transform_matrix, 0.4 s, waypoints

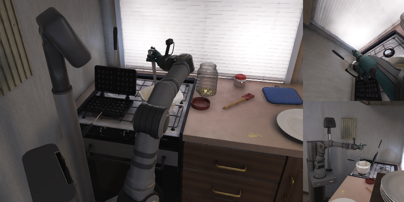R 314 427 297, -73 68 3, 62 68 -40, 0, tips 54 81 67, 19 36 48, 4 39 46. Camera -168 -510 730, 42 74 -52, 86 -50 -3
matrix: 0.294 0.615 -0.731 0.314 0.277 0.677 0.681 0.427 0.915 -0.403 0.029 0.297; gripper: 0.000; thumb: 0.054 0.081 0.067; index: 0.019 0.036 0.048; middle: 0.004 0.039 0.046

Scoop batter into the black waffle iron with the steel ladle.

matrix: 0.284 0.619 -0.732 0.314 0.272 0.680 0.681 0.426 0.919 -0.393 0.025 0.386; thumb: 0.054 0.080 0.067; index: 0.019 0.039 0.047; middle: 0.004 0.042 0.044
